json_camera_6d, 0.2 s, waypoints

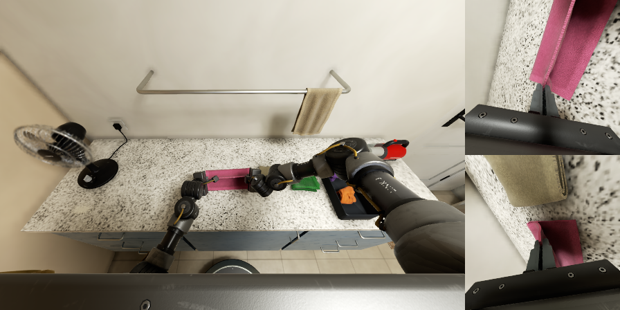R 90 118 847, -16 -4 99, -9 100 2, 3. L -142 130 832, 9 -5 99, 14 99 4, 3. Base. Head 0 50. Camera 1041, 0 -64 -77
{"right": {"position": [0.090, 0.118, 0.847], "rotation": [0.983, 0.083, 0.164, -0.088, 0.996, 0.025], "gripper": 0.003}, "left": {"position": [-0.142, 0.130, 0.832], "rotation": [0.985, -0.140, -0.098, 0.145, 0.989, 0.039], "gripper": 0.003}, "base": [0.000, 0.000, 0.000], "head": [0.001, 0.873]}

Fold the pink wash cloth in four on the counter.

{"right": {"position": [0.090, 0.132, 0.848], "rotation": [0.983, 0.083, 0.163, -0.095, 0.993, 0.068], "gripper": 0.002}, "left": {"position": [-0.142, 0.148, 0.830], "rotation": [0.986, -0.136, -0.096, 0.138, 0.990, 0.014], "gripper": 0.002}, "base": [0.000, 0.000, 0.000], "head": [0.003, 0.873]}
